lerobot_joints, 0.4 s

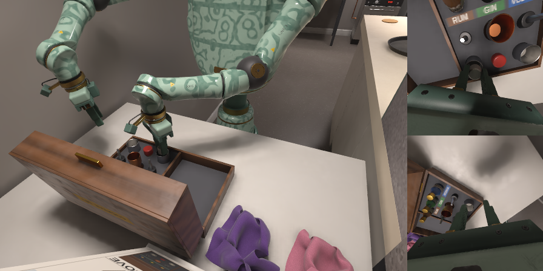R joints 92 28 -114 62 -94 86 -142, 542 -227 168, -14 10 -99, -57 -82 0, 37. L joints 50 -9 -52 56 70 -114 64, 483 -32 81, 0 -1 -100, -35 -94 1, 27. Torso joints 457. Base. Camera 857 398 584, -63 -44 -64, -54 84 -5
{"right_j1.pos": 92.1, "right_j2.pos": 28.0, "right_j3.pos": -114.0, "right_j4.pos": 61.6, "right_j5.pos": -94.1, "right_j6.pos": 86.4, "right_j7.pos": -141.9, "right_grip.pos": 33, "left_j1.pos": 50.4, "left_j2.pos": -8.5, "left_j3.pos": -52.4, "left_j4.pos": 55.6, "left_j5.pos": 69.9, "left_j6.pos": -113.8, "left_j7.pos": 64.3, "left_grip.pos": 24, "t1.pos": 456.9, "forward.pos": 0.0, "left.pos": 0.0, "turn_left.pos": 0.0}

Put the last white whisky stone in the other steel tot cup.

{"right_j1.pos": 92.1, "right_j2.pos": 28.0, "right_j3.pos": -114.0, "right_j4.pos": 61.6, "right_j5.pos": -94.1, "right_j6.pos": 86.3, "right_j7.pos": -141.9, "right_grip.pos": 33, "left_j1.pos": 50.3, "left_j2.pos": -8.6, "left_j3.pos": -52.7, "left_j4.pos": 55.0, "left_j5.pos": 69.3, "left_j6.pos": -112.8, "left_j7.pos": 63.7, "left_grip.pos": 20, "t1.pos": 456.9, "forward.pos": 0.1, "left.pos": 0.1, "turn_left.pos": 0.0}
